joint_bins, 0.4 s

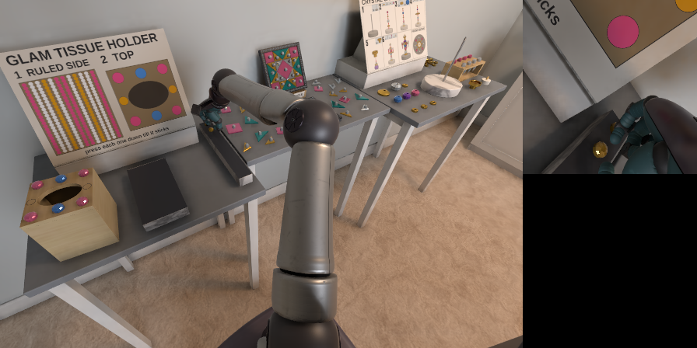R joints 37 54 45 57 -31 43 -21, 746 -158 45, 4 -14 -99, 96 27 0, 11, tips 18 28 106, 18 65 108, 7 43 74, -10 40 66, -21 39 60. Torso joints 490. Base. Camera 11 109 578, 59 -38 -71, -54 -84 0

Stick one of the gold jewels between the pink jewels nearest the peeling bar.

127 129 127 127 127 127 129 32 128 128 128 128 128 128 128 128 128 128 128 128 128 128 128 128 128 128 128
